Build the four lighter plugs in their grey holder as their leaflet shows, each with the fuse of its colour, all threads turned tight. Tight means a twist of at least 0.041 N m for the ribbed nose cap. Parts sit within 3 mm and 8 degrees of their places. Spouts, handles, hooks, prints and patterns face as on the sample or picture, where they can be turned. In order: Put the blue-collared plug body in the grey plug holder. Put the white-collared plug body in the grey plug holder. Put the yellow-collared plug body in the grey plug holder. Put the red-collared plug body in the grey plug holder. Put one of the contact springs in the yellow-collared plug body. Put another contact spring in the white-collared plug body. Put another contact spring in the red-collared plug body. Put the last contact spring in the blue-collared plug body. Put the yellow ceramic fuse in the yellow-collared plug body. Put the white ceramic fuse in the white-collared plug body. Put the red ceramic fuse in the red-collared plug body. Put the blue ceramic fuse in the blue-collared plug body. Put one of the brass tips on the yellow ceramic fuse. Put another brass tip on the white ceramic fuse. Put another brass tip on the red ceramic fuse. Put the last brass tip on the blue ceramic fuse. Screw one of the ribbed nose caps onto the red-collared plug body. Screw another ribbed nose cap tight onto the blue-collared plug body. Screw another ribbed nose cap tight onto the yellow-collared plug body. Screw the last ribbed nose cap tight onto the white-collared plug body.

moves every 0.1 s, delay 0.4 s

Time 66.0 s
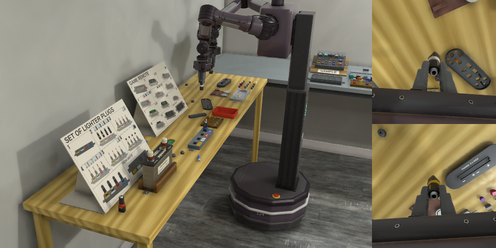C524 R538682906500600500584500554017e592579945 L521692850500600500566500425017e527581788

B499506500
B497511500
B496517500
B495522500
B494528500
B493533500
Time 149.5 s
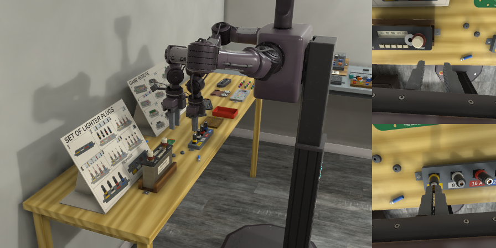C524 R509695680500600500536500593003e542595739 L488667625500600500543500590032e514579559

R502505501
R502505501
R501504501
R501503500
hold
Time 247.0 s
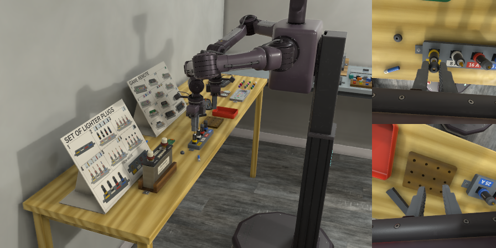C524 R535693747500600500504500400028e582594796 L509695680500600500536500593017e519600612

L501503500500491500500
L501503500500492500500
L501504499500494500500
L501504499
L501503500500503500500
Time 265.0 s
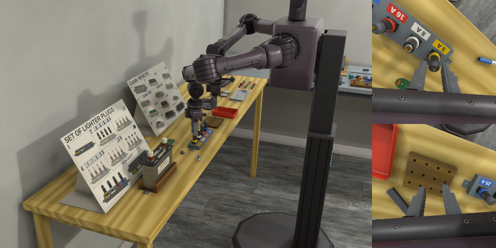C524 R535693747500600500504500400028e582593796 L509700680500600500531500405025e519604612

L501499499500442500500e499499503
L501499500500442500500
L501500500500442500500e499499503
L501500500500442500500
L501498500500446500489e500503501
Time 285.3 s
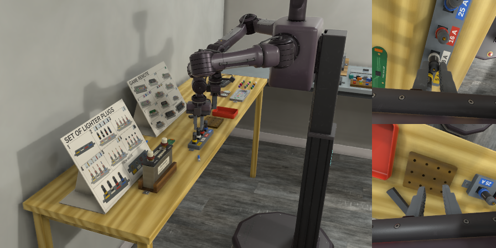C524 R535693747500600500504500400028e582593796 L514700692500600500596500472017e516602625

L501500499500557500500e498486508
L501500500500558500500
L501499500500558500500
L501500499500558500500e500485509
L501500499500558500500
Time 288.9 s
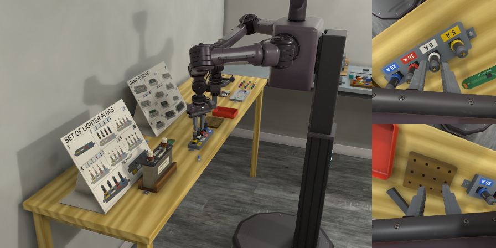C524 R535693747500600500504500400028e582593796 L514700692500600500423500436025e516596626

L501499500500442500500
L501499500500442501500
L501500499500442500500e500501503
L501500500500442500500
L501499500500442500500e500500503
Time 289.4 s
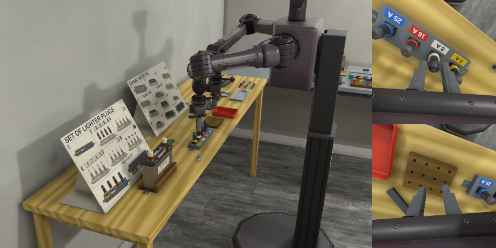C524 R535693747500600500504500400028e582593796 L514700692500600500524500403025e517603624

L501500499500442500500e500500501
L501499500500443500500e499498504
L501499499500447500489e499498504
L501499500500467500500
hold
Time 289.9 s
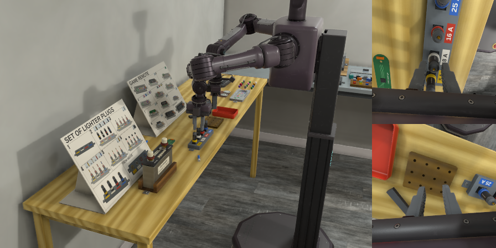C524 R535693747500600500504500400028e582593796 L514700692500600500598500479025e517605623

L501499499500498500500
hold
hold
L501499500500505500500
L501500500500525500496
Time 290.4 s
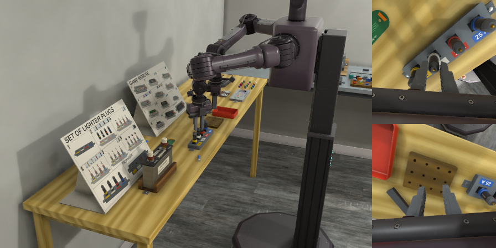C524 R535693747500600500504500400028e582593796 L514700692500600500592500540017e517605624

L501500500500546500500
L501499500500556500500e498489505
L501499500500558500500
L501499499500557500500e498486506
L501500499501557500500
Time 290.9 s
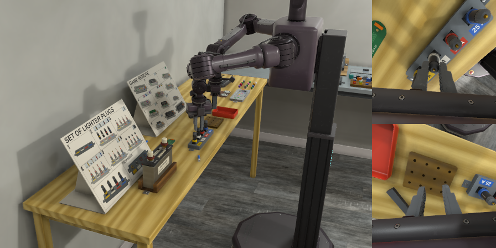C524 R535693747500600500504500400028e582593796 L514700692500600500599500515017e517604624

L501499500501558500500
L501499500500558501500e499486509
L501500500500557501500
L501499500500557500500
L501499500500558500500e500487510
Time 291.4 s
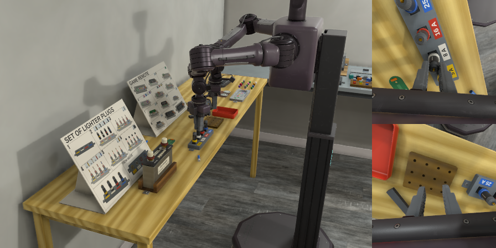C524 R535693747500600500504500400028e582593796 L514700692501600500558500418017e516597626

L501499499501557500500
L501499499501557500500e501485510
L501499500500558500500
L501499500500557500500e501495508
L501500500500557500500e499505498
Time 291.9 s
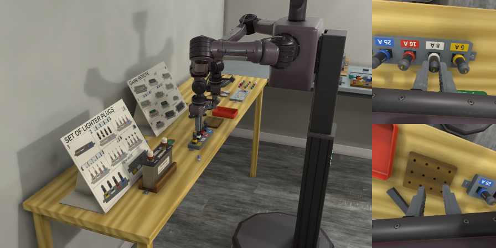C524 R535693747500600500504500400028e582593796 L514700692500600500453500412017e515590630

L501500499500558500500
L500500499500558500500e500500502
L501499499500557500500e500503499
L501499500500557500500e500501501
L501500500500558500500
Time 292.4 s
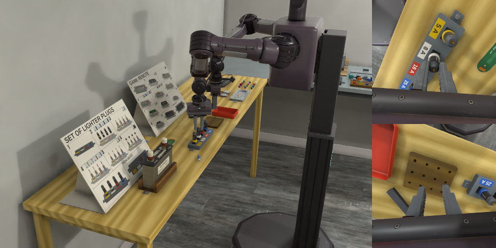C524 R535692747500600500504500400028e582593796 L514700692500600500400500503017e516585633

L501500499500554500510
L501499499500535500508
L501499500500514500500
hold
hold
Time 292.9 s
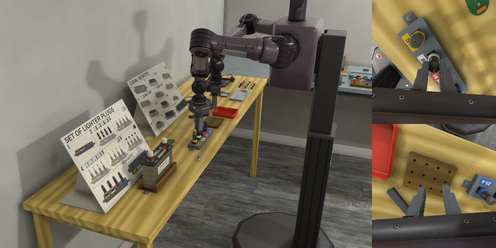C524 R535693747500600500504500400028e582593796 L514700692500600500457500590017e516584634

hold
hold
hold
L501500499500476500500
L501500499500451500500
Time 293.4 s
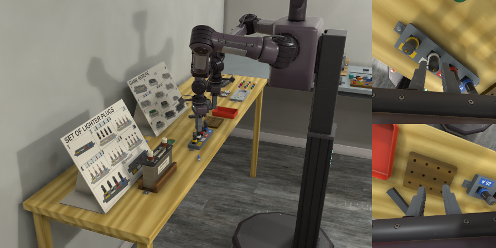C524 R535693747500600500504500400028e582593796 L514700692500600500478500598025e516581636

L501499499500443500500
L501499499500442500500
L501500499500442500500
L501500500500442500500
L501499500500442500500e499512495
L501499499500442500500
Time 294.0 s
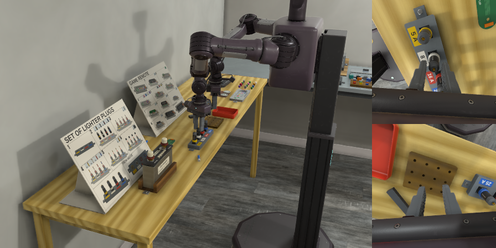C524 R535693747500600500504500400028e582593796 L514700692500600500420500560025e516586632

L501499500500443500500
L501500500500443500500
L501500499499442500500
L501499499499442500500
L501499500500442501500e501509499
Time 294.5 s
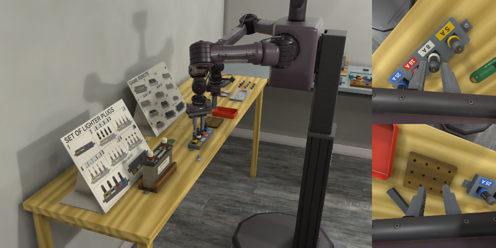C524 R535693747500600500504500400028e582593796 L514700692501600500411501455025e516594628

L501500500500442501500
L501499500500442500500
L501499499500442500500
L501500500500442500500e501506501
L501500500500442500500e500501502
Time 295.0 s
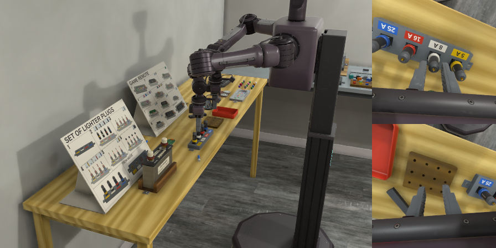C524 R535693747500600500504500400028e582593796 L514700692500600500501500400025e516601625

L501499500500442500500e500501502
L501499499500442500500e499498504
L501499500500442500500
L501499500500442500500e500501503
L501500499500442500500e500500503
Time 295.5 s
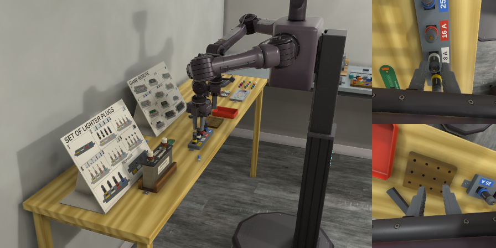C524 R535693747500600500504500400028e582593796 L514700692500600500591500457025e517606623

L501499500500447500489e500500502
L501500499500467499500
L501499500
L501499500500498500500
L501499500
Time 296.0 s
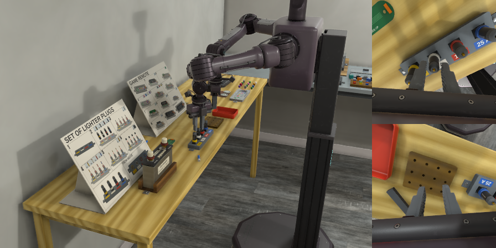C524 R535693747500600500504500400028e582593796 L514700692500600500579500562025e517606623

hold
L501499499500505500496
L501499499500525500500e498492504
L501499500500546500500
L501499500500555501500
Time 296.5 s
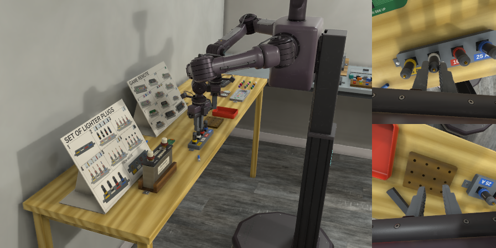C524 R535693747500600500504500400028e582593796 L514700692501600500565500576018e517606623

L501500500500557500500
L501500499500558500500e498487506
L501499499501558500500
L501499499500558500504
L501499500500558500500e499486508
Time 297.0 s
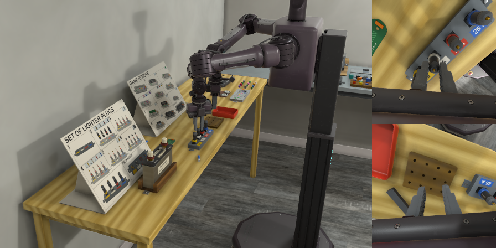C524 R535693747500600500504500400028e582593796 L514700692500600500599500517017e516602625

L501499500500558500500
L501500499501558500500
L501500499501557500500
L502500500500558500500e500486512
L501499500500559500500
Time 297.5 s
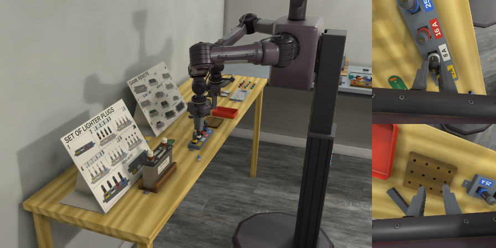C524 R535692747500600500504500400028e581593796 L514700692501600500560499420018e516595627

L501499500500558500500
L501499499501558500500
L501499499501559500500e501496505
L501499500500558500506e500503502
L501500500500558500500e499504499
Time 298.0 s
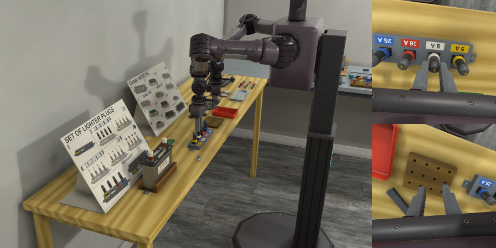C524 R535693747500600500504500400028e582593796 L514701692501600500456500410018e515588632

L501500500501558500500
L501500499500558500500e500500502
L501500499500559500500e500502502
L501500499500554500500e500503501
L501499499500534500500
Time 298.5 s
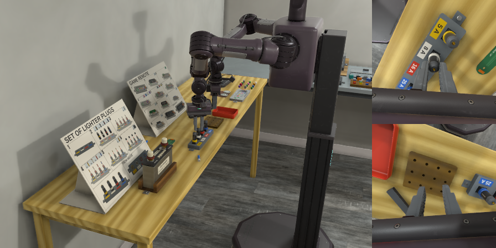C524 R535692747500600500504500400028e582593796 L514701692500600500400500498018e516586633

hold
hold
hold
hold
L501499500500523500500
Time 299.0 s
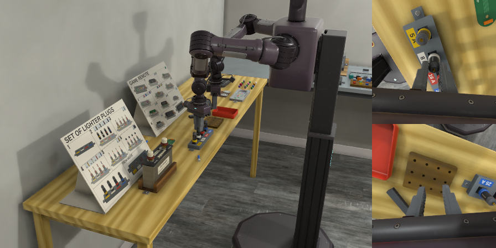C524 R535693747500600500504500400028e582593796 L514701692500600500432500574018e516585633

L501499500500541500500
L501499500500529500500
L501499499500510500500
hold
hold
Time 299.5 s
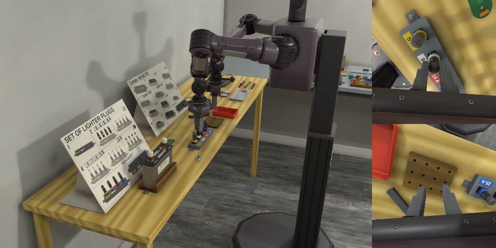C524 R535693747500600500504500400028e582593796 L514701692500600500451500587018e516584634

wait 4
L501499499500501500511
hold
hold
hold
L501495499
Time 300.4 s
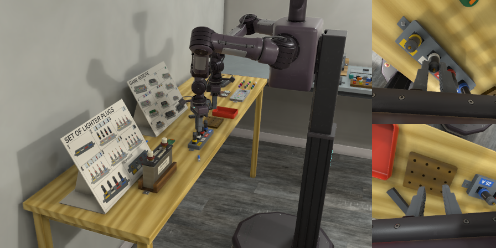C524 R535693747500600500504500400028e582593796 L514701692500600500465500594017e516582635

L500488499
L503478499
L509470497
L514465494500500500532
L519462492
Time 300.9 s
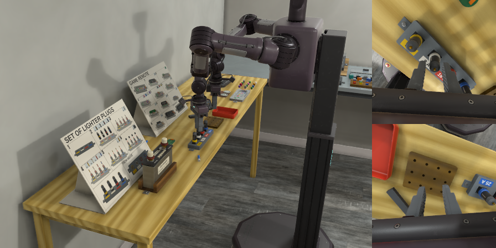C524 R535693747500600500504500400028e582593796 L514699692500600500466500594028e516582635

L519468492
L514477494
L508487497
L503495499
hold
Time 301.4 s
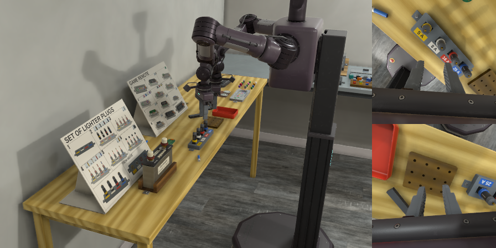C524 R535693747500600500504500400028e582593796 L520681689500600500466500594041e519572628

hold
hold
hold
hold
hold
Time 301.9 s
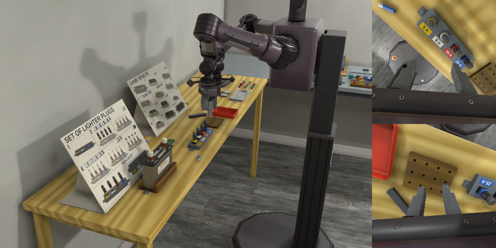C524 R535693747500600500504500400028e582593796 L523677688500600500466500594060e520568625

hold
hold
hold
hold
hold
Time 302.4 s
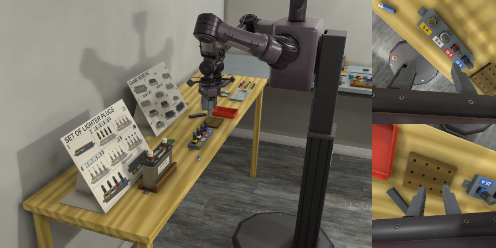C524 R535693747500600500504500400028e582593796 L523677688500600500466500594060e520568625

hold
hold
hold
hold
hold
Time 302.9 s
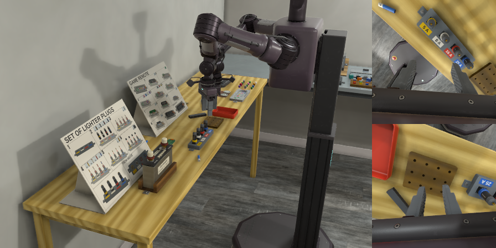C524 R535693747500600500504500400028e582593796 L523677688500600500466500594060e520568625

done
